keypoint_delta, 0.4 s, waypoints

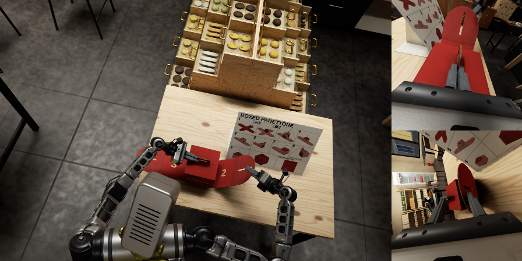R 363 1319 488, -58 50 64, 56 82 -13, 50. L 120 1399 571, 91 37 -20, -22 0 -98, 4. Base. Camera 1539, 7 88 46, 100 -8 0

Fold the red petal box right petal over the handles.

R423460518499499499498499500 L500500500499500496501500505 B500500500
